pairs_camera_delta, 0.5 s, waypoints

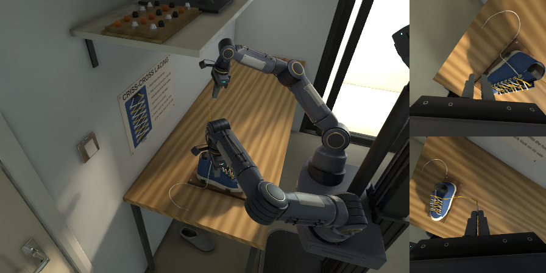R 46 -190 1225, -19 71 67, -21 -70 68, 2. L 47 143 1079, -1 75 66, -23 -64 73, 13. Base. Camera 1047, 0 -76 -65

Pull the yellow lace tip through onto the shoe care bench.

R: position x=-100 y=+133 z=+90 rotation rx=-6.6 ry=+19.3 rz=+23.2 grip=+1 | L: position x=-128 y=+99 z=+77 rotation rx=-0.8 ry=+18.6 rz=+16.0 grip=+17 | base forward=+0 left=+0 turn_left=+0.0
